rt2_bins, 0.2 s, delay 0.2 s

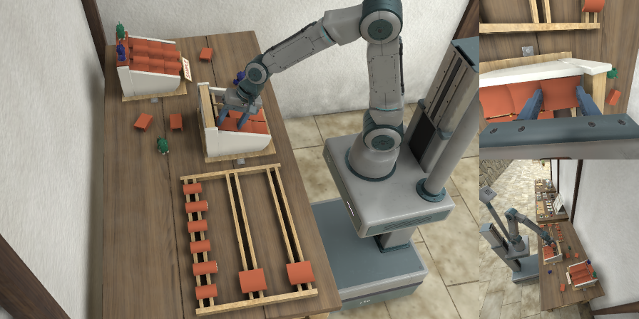R 492 -164 114, 40 -2 -92, 92 -6 40, 58. Base. Camera 690 795 1169, -14 -60 -79, -97 23 1

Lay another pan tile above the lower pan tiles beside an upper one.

0 128 128 128 128 128 128 121 128 128 128
